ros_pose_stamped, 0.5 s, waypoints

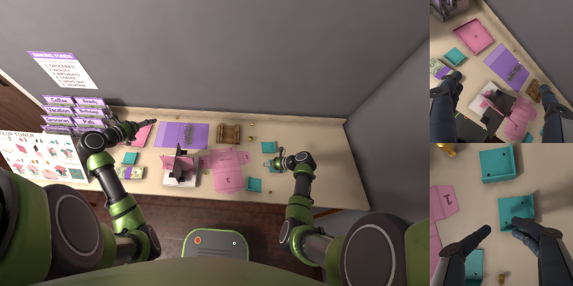R 521 -285 65, 32 0 -95, 1 -100 0, 34, tips 0 -26 146, 12 25 147, -12 25 147. L 518 357 340, 55 1 -83, 55 -76 35, 126, tips 0 75 145, 12 -74 147, -12 -74 147. Base. Camera 100 5 1006, 50 4 -87, 7 -100 0
right_pose: {position: {x: 0.5213, y: -0.2849, z: 0.0648}, orientation: {x: -0.987, y: -0.005, z: -0.161, w: 0.001}}
right_gripper: {position: 0.0344}
right_thumb: {thumb_x: 0.0000, thumb_y: -0.0263, thumb_z: 0.1459}
right_index: {index_x: 0.0115, index_y: 0.0251, index_z: 0.1467}
right_middle: {middle_x: -0.0115, middle_y: 0.0251, middle_z: 0.1466}
left_pose: {position: {x: 0.5182, y: 0.3568, z: 0.3404}, orientation: {x: 0.897, y: 0.333, z: 0.273, w: 0.096}}
left_gripper: {position: 0.1261}
left_thumb: {thumb_x: 0.0000, thumb_y: 0.0752, thumb_z: 0.1454}
left_index: {index_x: 0.0115, index_y: -0.0741, index_z: 0.1465}
left_middle: {middle_x: -0.0115, middle_y: -0.0741, middle_z: 0.1465}
base: {forward: 0.0000, left: 0.0000, turn_left: 0.000}

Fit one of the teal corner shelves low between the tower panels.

right_pose: {position: {x: 0.5151, y: -0.3475, z: 0.0842}, orientation: {x: -0.976, y: -0.010, z: -0.217, w: 0.002}}
right_gripper: {position: 0.0346}
right_thumb: {thumb_x: 0.0000, thumb_y: -0.0264, thumb_z: 0.1458}
right_index: {index_x: 0.0115, index_y: 0.0253, index_z: 0.1467}
right_middle: {middle_x: -0.0115, middle_y: 0.0253, middle_z: 0.1465}
left_pose: {position: {x: 0.5182, y: 0.3569, z: 0.3404}, orientation: {x: 0.897, y: 0.333, z: 0.273, w: 0.096}}
base: {forward: 0.0001, left: -0.0001, turn_left: 0.000}
